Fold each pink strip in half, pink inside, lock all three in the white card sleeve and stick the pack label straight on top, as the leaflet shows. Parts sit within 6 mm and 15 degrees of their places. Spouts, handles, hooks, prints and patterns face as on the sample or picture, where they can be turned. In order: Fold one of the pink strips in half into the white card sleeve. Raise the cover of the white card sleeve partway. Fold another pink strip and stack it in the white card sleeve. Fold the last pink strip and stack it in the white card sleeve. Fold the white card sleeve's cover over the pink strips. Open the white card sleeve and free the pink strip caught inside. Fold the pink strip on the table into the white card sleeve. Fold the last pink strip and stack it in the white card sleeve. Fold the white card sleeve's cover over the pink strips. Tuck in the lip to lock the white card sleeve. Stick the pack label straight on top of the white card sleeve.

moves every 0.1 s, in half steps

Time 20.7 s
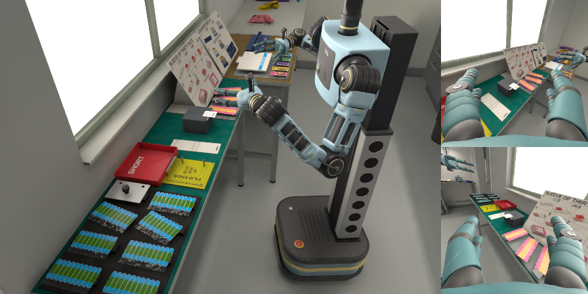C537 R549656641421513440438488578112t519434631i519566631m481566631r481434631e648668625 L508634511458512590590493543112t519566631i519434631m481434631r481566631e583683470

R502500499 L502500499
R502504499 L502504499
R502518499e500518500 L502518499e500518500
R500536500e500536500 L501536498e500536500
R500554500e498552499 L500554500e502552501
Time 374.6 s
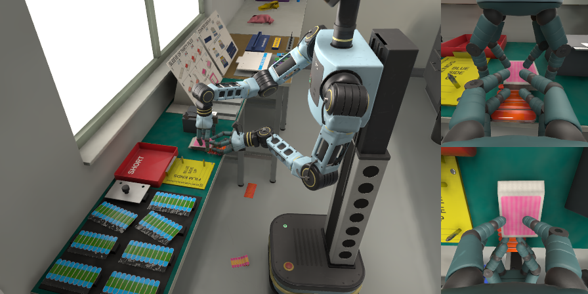C537 R478707539500600501521500598025t519479631i519520632m481557631r481443631e542664579 L487710537405526520521500598014t519515631i519485631m481485631r481515631e574686458

hold
Lm500499501
hold
hold
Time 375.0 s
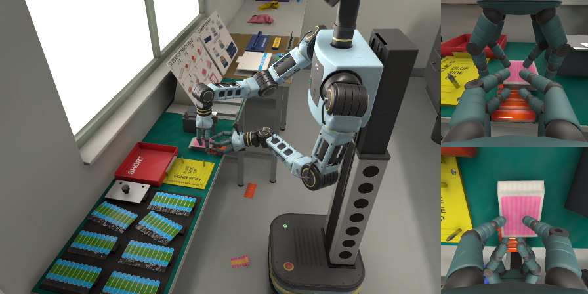C537 R478707539500600501521500598025t519479631i519520632m481557631r481443631e542664579 L487710537405526520521500598014t519515631i519485631m481485631r481515631e574686458

hold
Lm500498500
hold
R502500501t500480500i500520500m500484500r500517501
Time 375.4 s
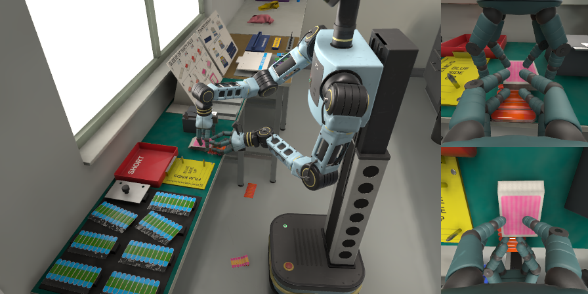C537 R478707539500600500521500598025t519479631i519520632m481557631r481443631e542664579 L487710537405526520521500598014t519515631i519485631m481485631r481515631e574686458

R501500502499500502500t500471500i500530500m500493500r500507501 L500506500
R499500504500500506500i500527499r500505500
R498498506 L498508499
R496498505501500509500
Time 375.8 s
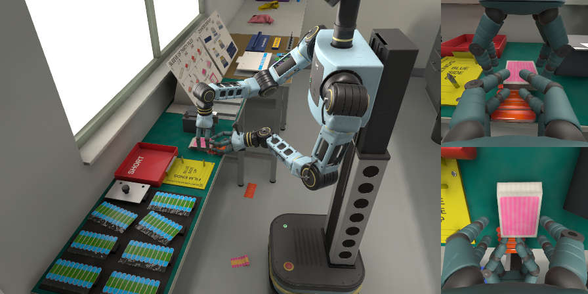C537 R478707540498600501521500598079t519452632i519547632m481549631r481451631e542664580 L487710537405526520521500598014t519515631i519485631m481485631r481515631e573686458

R496498505502500507500 Lm500499501
R496500505501500509500 L498508499
R496500505502500507500 Lr500502501
R496500505502500507500
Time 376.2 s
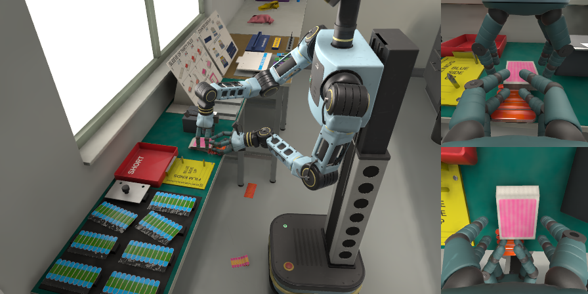C537 R477706541493600502521500598083t519450631i519550631m481549631r481450631e543665581 L487710537405526520521500598014t519515631i519485631m481485631r481515631e573686458

R496500505502502507500
R496500505501502509500
R496498505501500509500
R496500505502500507500
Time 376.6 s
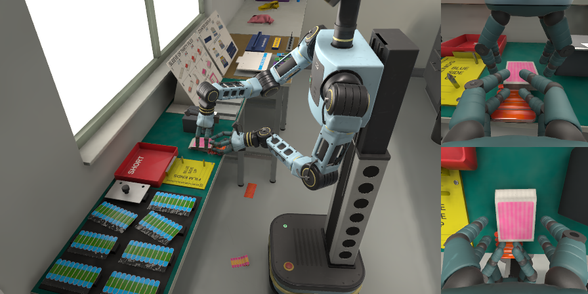C537 R476706542489599503521500598083t519450631i519550631m481549631r481450631e544666583 L487710537405526520521500598014t519515631i519485631m481485631r481515631e573686458

R496498505502500507500
R496500505502500507500
hold
R499500502
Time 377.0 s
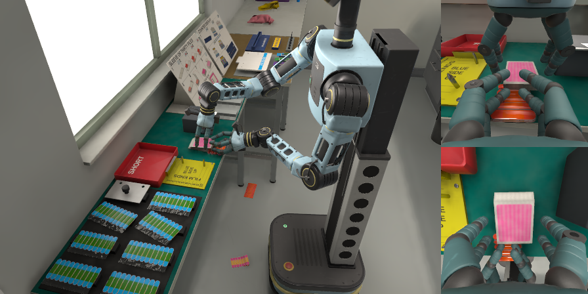C537 R476706543485599504521500598083t519450631i519550631m481549631r481450631e545666584 L487710537405526520521500598014t519515631i519485631m481485631r481515631e573686458

hold
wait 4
R498500499
hold
hold
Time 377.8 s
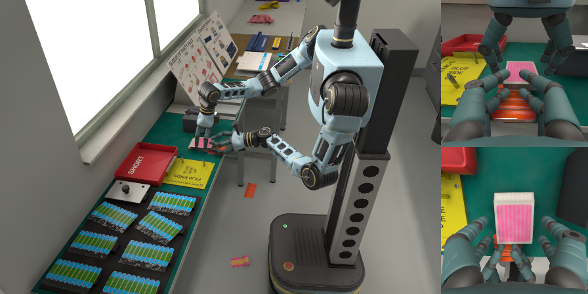C537 R475706543485599504521500598083t519450631i519550631m481549631r481450631e545666584 L487710537405526520521500598014t519515631i519485631m481485631r481515631e573686458

hold
R500510500 Lr500502501
R502520501
R502528501
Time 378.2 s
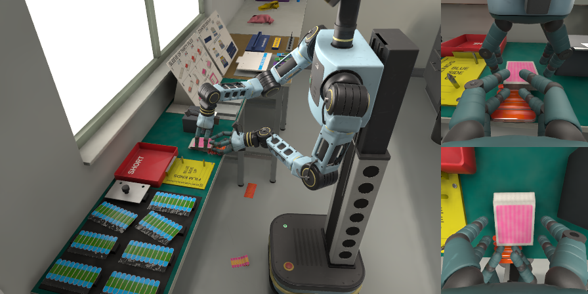C537 R475708543485599504521500598083t519450631i519550631m481549631r481450631e545667583 L487710537405526520521500598014t519515631i519485631m481485631r481515631e573686458

R500528500
R499520502
R500512500
hold
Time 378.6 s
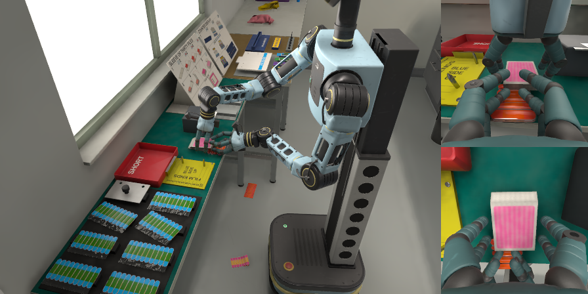C537 R475711543485599504521500598083t519450631i519550631m481549631r481450631e546667583 L487710537405526520521500598014t519515631i519485631m481485631r481515631e573686458

Lm500498501
Lr500503501
hold
Rt500511500i500488500m500489500r500512500
Rm500488500
Rt500511500i500488500r500512500
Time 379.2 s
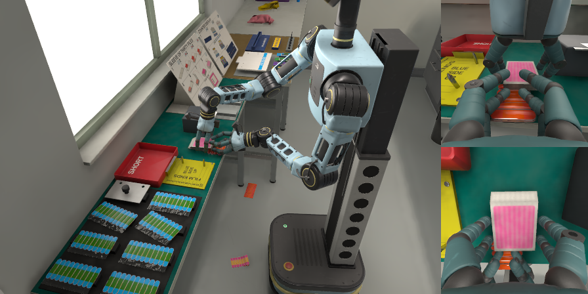C537 R475712543485599504521500598070t519457631i519543631m481543631r481457631e546667583 L487710537405526520521500598014t519515631i519485631m481485631r481515631e573686458

Rt500501500i500496500m500497500r500503500
Rt500509499i500484499m500486499r500514499
Rt500518497i500470495m500472495r500527495
Rt500523496i500465492m500467493r500533493
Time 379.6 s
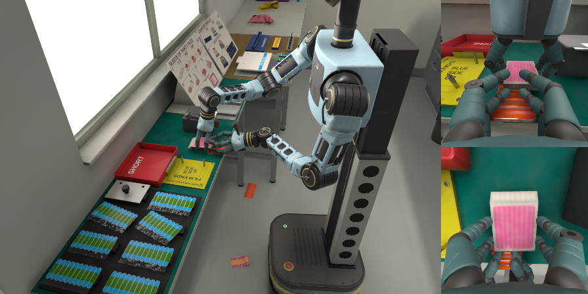C537 R475712543485599504521500598066t519459631i519541631m481540631r481460631e546667583 L487710537405526520521500598014t519515631i519485631m481485631r481515631e573686458

hold
Rt500521497
hold
hold
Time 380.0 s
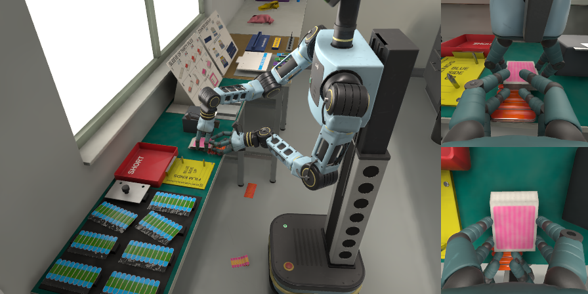C537 R475712543484599504521499598065t519459631i519541631m481540631r481461631e546668583 L487710537405526520521500598014t519515631i519485631m481485631r481515631e573686458

hold
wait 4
R500496500
hold
hold
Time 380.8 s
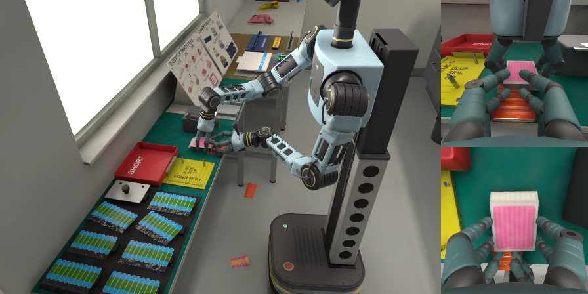C537 R475712543484599504521499598065t519459631i519541631m481540631r481461631e546668583 L487710537405526520521500598014t519515631i519485631m481485631r481515631e573686458

hold
R501494502494500500500
R501490502489500501500
R501490502489500501500
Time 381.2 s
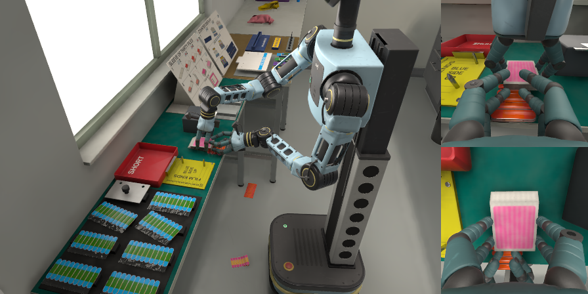C537 R475711543484599502521502598065t519459631i519541631m481540631r481461631e547668584 L487710537405526520521500598014t519515631i519485631m481485631r481515631e573686458

R501492502
hold
Lm500498501
R502496501498500499500
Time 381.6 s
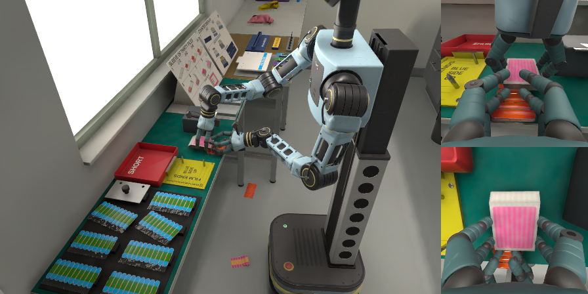C537 R475711543483599499522504598065t519459631i519540631m481539631r481460631e547668585 L487710537405525520521500598014t519515631i519485631m481485631r481515631e573686458

hold
hold
hold
R501494502496500499500
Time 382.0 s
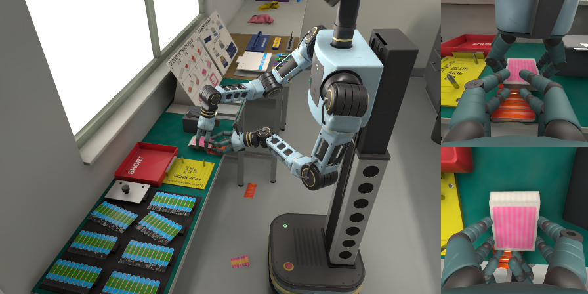C537 R475711543483599499522504598065t519459631i519540631m481539631r481460631e548669585 L487710537405525520521500598014t519515631i519485631m481485631r481515631e573686458

R501492502492500500500
R501490502489500501500
R501490502489498501500
R501490502
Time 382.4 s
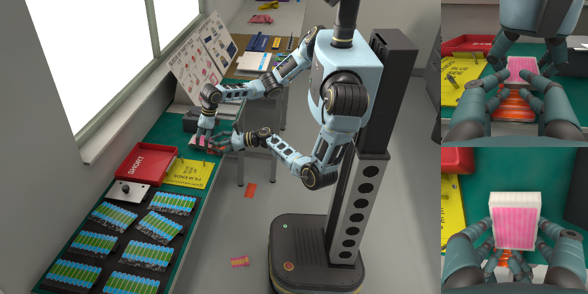C537 R475710543482598495522509597063t519459631i519539631m481539631r481460632e549669586 L487710537405525520521500598014t519515631i519485631m481485631r481515631e573686458

Ri500469494
hold
hold
R502496501
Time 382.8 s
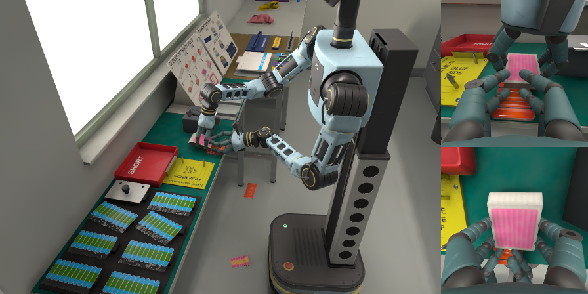C537 R475710543482598494521510597061t519460630i519537630m481538631r481460632e549669587 L487710537405526520521500598014t519515631i519485631m481485631r481516631e573686458

Lr500502501
hold
hold
Lm500499500r500501501
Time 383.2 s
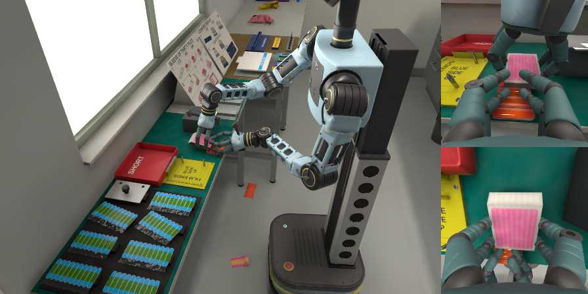C537 R475710543482598494521510597061t519460630i519537630m481538631r481460632e549669587 L487710537405526520521500598014t519515631i519485631m481485631r481516631e573686458

hold
hold
hold
hold
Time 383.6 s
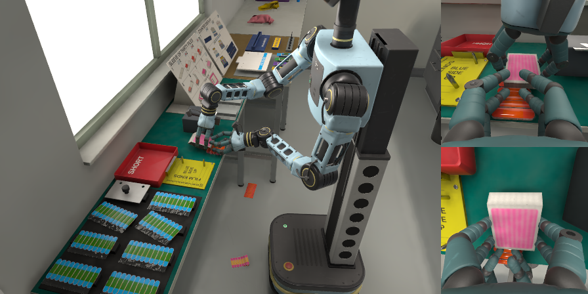C537 R475710543482598494521510597061t519460630i519537630m481538631r481460632e549669587 L487710537406526520521500598014t519515631i519485631m481484631r481515631e573686458

hold
Rt500487500i500510500m500510500r500492500
Rt500481498i500513499m500513499r500489499
Rt500478496r500487498
Rt500488498i500513499m500512499 Lr500501501
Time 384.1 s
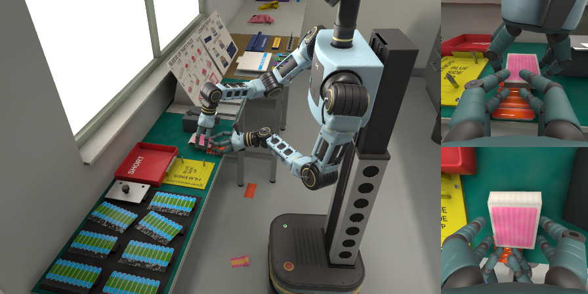C537 R476709543482598494521510597086t519444629i519546630m481547631r481452631e549669587 L487710537405526520521499598014t519515631i519485631m481484631r481515631e573686458

Rt500502501i500505500m500503500r500499500
Rt500509503i500502501m500498501r500504501
Ri500499501
Rt500505501i500498501 Lm500500499
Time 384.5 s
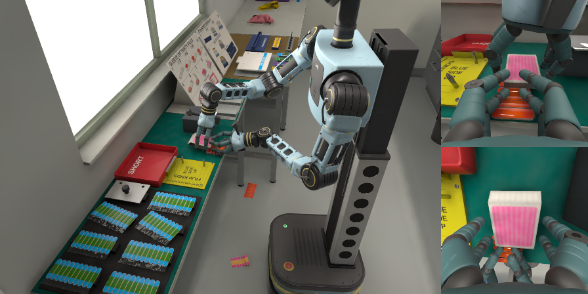C537 R475710543482598493521510597088t519447631i519552630m481550631r481451631e549669587 L487710537405526520521499598014t519515631i519485631m481484631r481515631e573686458

Rm500498500
hold
Rt500501500m500499500 Lm500501500
hold
Lr500501500
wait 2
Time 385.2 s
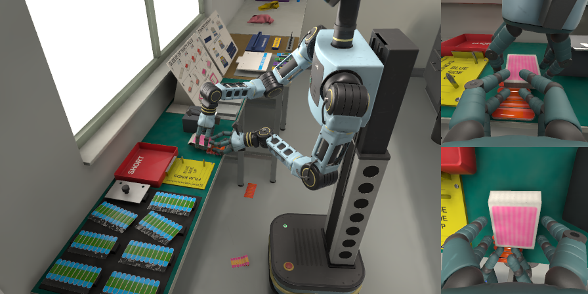C537 R475710543482598493521510597084t519450631i519550631m481548631r481452631e549669587 L487710537405526520521499598014t519515631i519485631m481485631r481515631e573686458

hold
R501502498
hold
Lr500500501
hold
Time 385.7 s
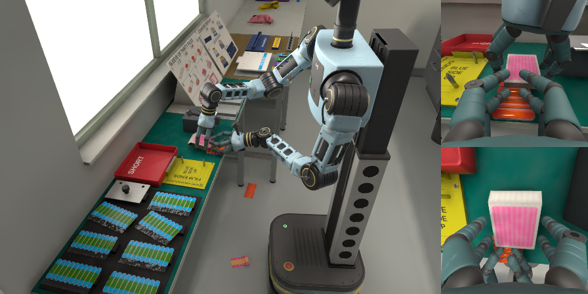C537 R475710543482598493521510597084t519450631i519550631m481548631r481452631e549669586 L487710537405526520521499598014t519515631i519485631m481485631r481515631e573686458

hold
hold
R501498498507502504500
R499496498515502507500
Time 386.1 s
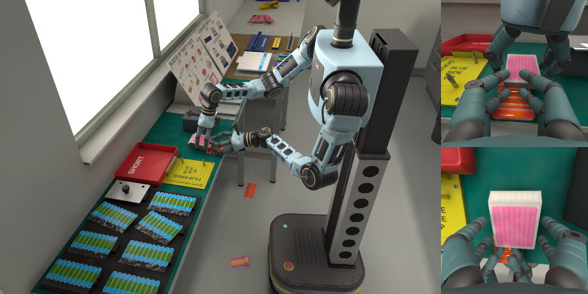C537 R475710543481598495521509597084t519450631i519550631m481548631r481452631e549669586 L487710537405526520521499598014t519515631i519485631m481485631r481515631e573686458

R499496496520502510500
R499496496518502510500
R499496498512502508500
hold
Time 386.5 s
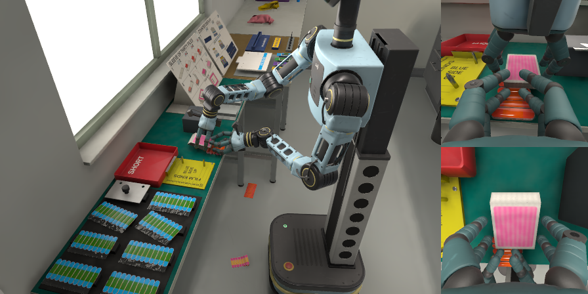C537 R475709543476597505522501597084t519450631i519550631m481548631r481452631e548669585 L487710537406526520521499598014t519515631i519485631m481485631r481515631e573686458

hold
hold
R502494501501500502500 Lr500500499
R502488501503500505500
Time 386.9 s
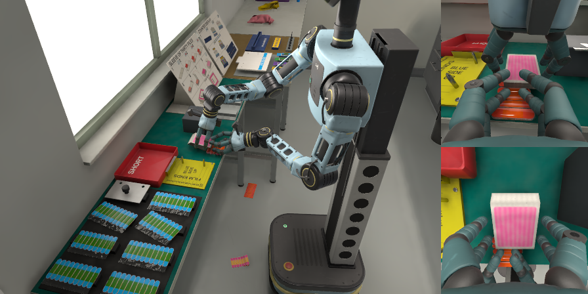C537 R475709543475597505522500597084t519450631i519550631m481548631r481452631e548669585 L487710537406526520521499598014t519515631i519485631m481485631r481515631e573686458

R502486501502502507500
R502486501502502507500
R500490500 Lr500500501
R500494500 Lm500499501
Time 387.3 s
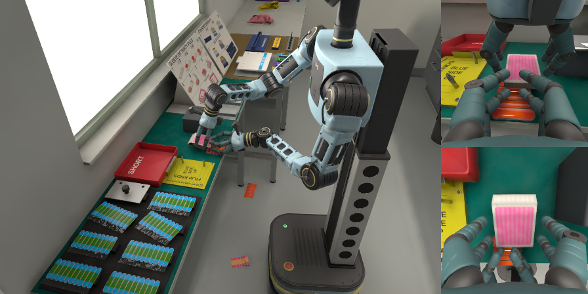C537 R475707543472596507523500597084t519450631i519550631m481548631r481452631e549669586 L487710537405526520521500598014t519515631i519485631m481485631r481515631e573686458

hold
hold
Lr500500501
hold
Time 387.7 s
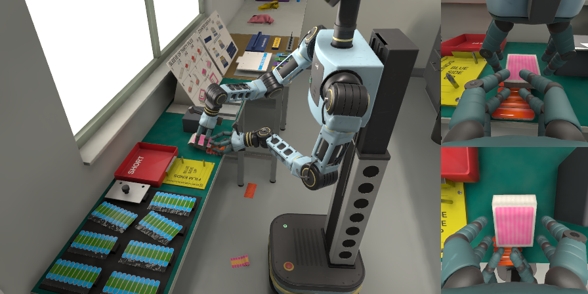C537 R475706543472596507523500597084t519450631i519550631m481548631r481452631e549669586 L487710537405526520521500598014t519515631i519485631m481485631r481515631e573686458

hold
Rt500503500i500499500
Rt500521501i500482501
Rt500527501 Lm500499500
Rt500525500i500482500
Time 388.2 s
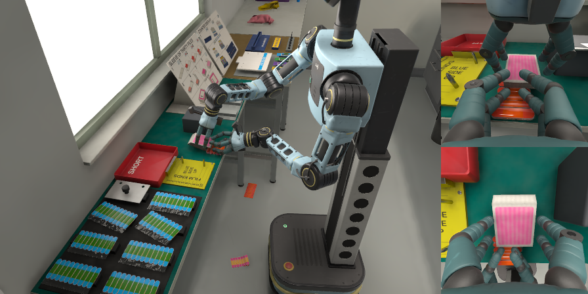C537 R475706543472596507523500597068t519460632i519543632m481548631r481452631e549669586 L487710537406526520521499598014t519515631i519485631m481485631r481515631e573686458

Rt500515499i500485500
Ri500486499
Ri500488500
hold
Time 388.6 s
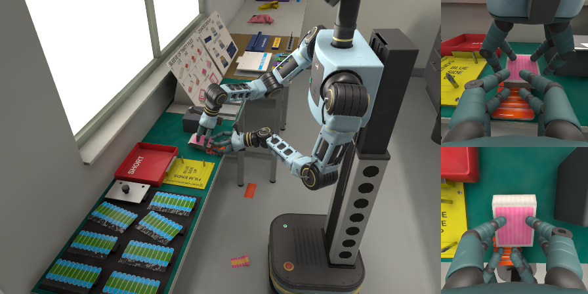C537 R475706543472596507523500597029t519480631i519525632m481548631r481452631e549669586 L487710537406526520521499598014t519515631i519485631m481485631r481515631e573686458

Ri500496500
hold
hold
hold
R500506500501500502500
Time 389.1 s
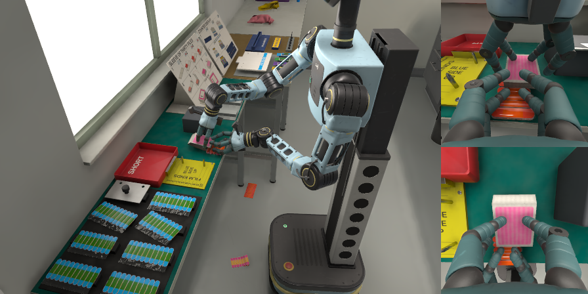C537 R475706543472596507523500597024t519480631i519520631m481548631r481452631e549669586 L487710537406526520521499598014t519515631i519485631m481485631r481515631e573686458

R500512500501500504500
R500516500502500507500
R501518498502500507500
R502518499502500507500i500500499e506504508
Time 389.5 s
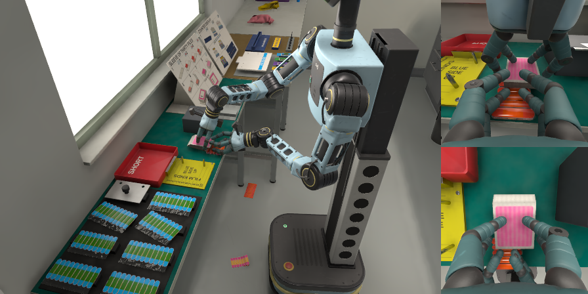C537 R475708543469595508523500597024t519480631i519520631m481548631r481452631e550670586 L487710537406526520521499598014t519515631i519485631m481485631r481515631e573686458

R502518499 Lr500501500
R500512500501500504500
R500508500
hold
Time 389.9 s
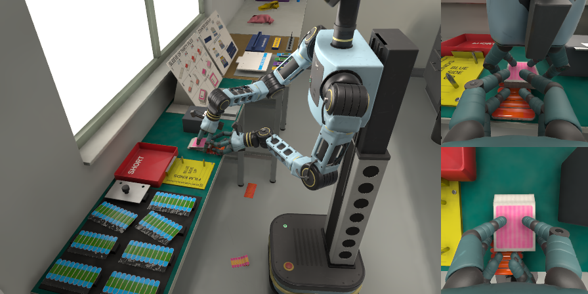C537 R475711543467594508523500597023t519480631i519520631m481548631r481452631e551671587 L486710537405526520521499598014t519515631i519485631m481485631r481515631e573686458

hold
Rt499500501i500500501
hold
Lr500499500
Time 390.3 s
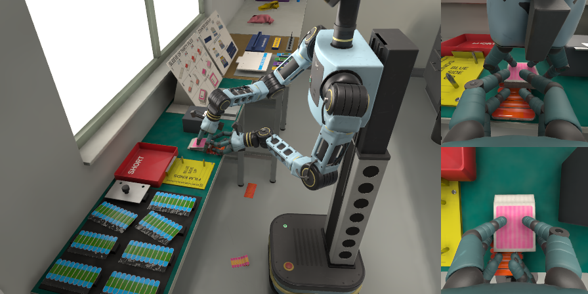C537 R475711543466594508523500597023t518480632i519520631m481548631r481452631e551671587 L486710537405526520521500598014t519515631i519485631m481485631r481516631e573686458

Rm500487500r500514500
Rt500500499m500482500r500518500
Rt501500498m500482500r500518500
Rm500482499r500518499
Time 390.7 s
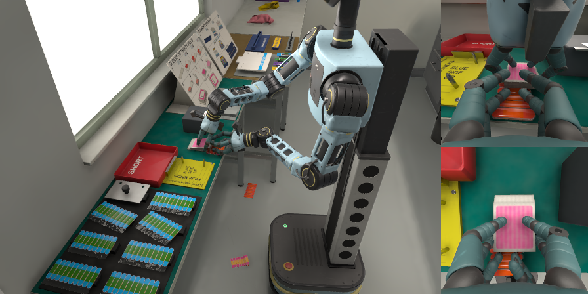C537 R475711543466594508523500597023t518480631i519520631m481541631r481459632e551671587 L487710537405526520521500598014t519515631i519485631m481485631r481515631e573686458

hold
Ri500500499r500518498
Rt500500501
hold
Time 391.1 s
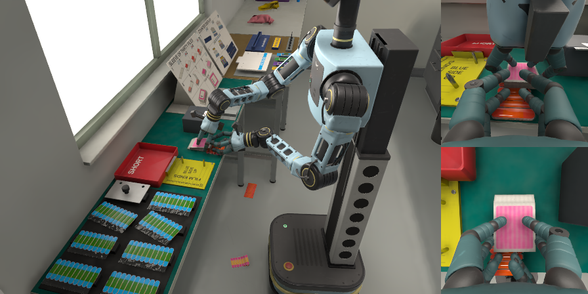C537 R475711543466594508523500597023t519480630i519520631m481540632r481460632e551671587 L487710537405526520521500598014t519515631i519485631m481485631r481515631e573686458

hold
hold
hold
R502498499
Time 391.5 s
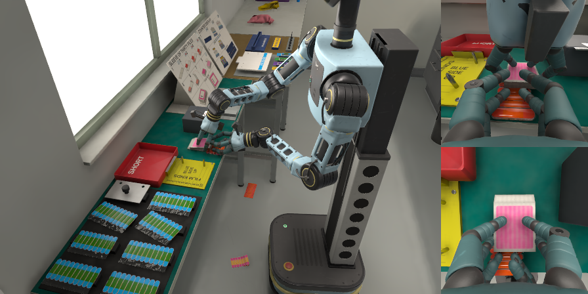C537 R475711543466594508523500597023t519480631i519520631m481540632r481460632e551671587 L487710537405526520521500598014t519515631i519485631m481485631r481515631e573686458

hold
R504496499
R504496499
hold
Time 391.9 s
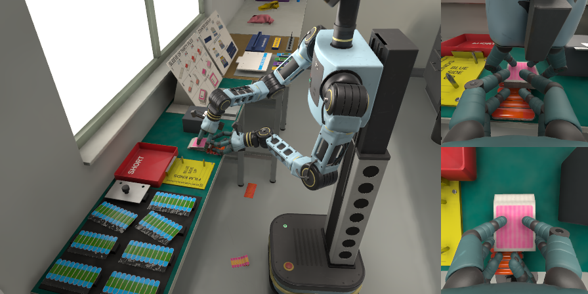C537 R475711543466594508523500597023t519481631i519520631m481541632r481460632e551671587 L487710537405526520521500598014t519515631i519485631m481485631r481515631e573686458

R504498499i500500501
Rt499499501
hold
Rt498499501
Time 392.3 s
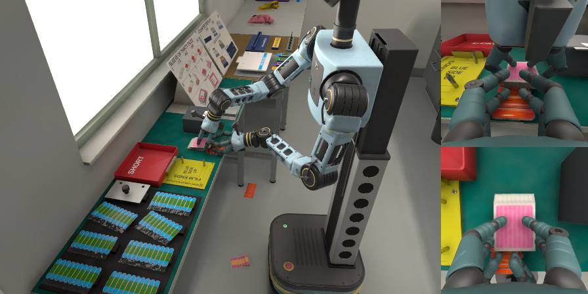C537 R475711543466594508523500597023t519480631i519520631m481541632r481460632e551671588 L487710537406526520521500598014t519515631i519485631m481485631r481515631e573686458

hold
hold
hold
hold
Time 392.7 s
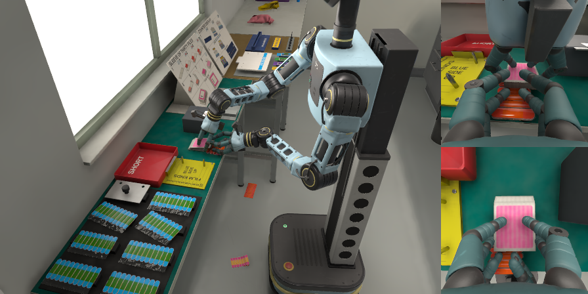C537 R475711543466594508523500597023t517480632i519520631m481541632r481460632e551671588 L487710537406526520521500598014t519515631i519485631m481485631r481515631e573686458

hold
hold
hold
R504498499
R505496497
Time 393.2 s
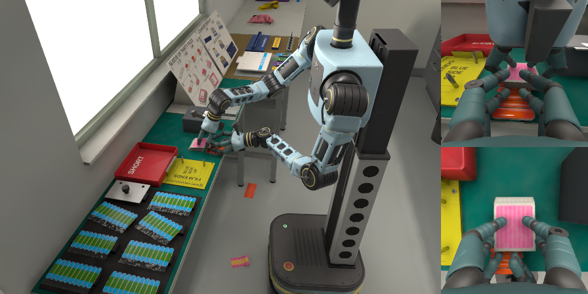C537 R475711543466594508523500597023t517480632i519520631m481541632r481460632e551671588 L487710537406526520521500598014t519515631i519485631m481485631r481515631e573686458

R507496498
Lm500500501
hold
R504496499
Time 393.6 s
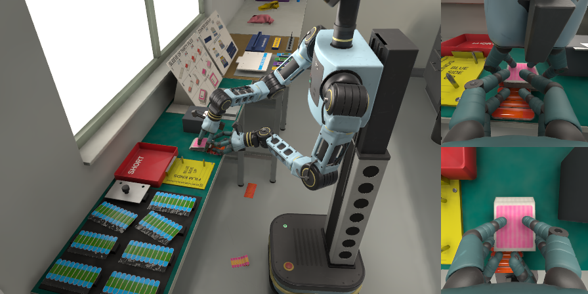C537 R476711543466594508523500597023t517480632i519520631m481541632r481460632e551671588 L487710537405526520521500598014t519515631i519485631m481485631r481515631e573686458

hold
hold
hold
R502498499
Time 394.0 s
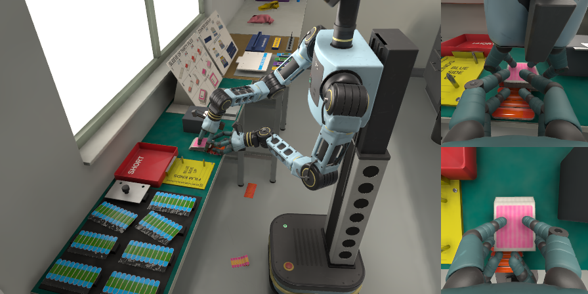C537 R476710543466594508524500597023t517480632i519520631m481541632r481460632e552671588 L487710537405526520521500598014t519515631i519485631m481485632r481515631e574686458

R500498500 Lr500499501
Lm500500499
R498496499
R498496499
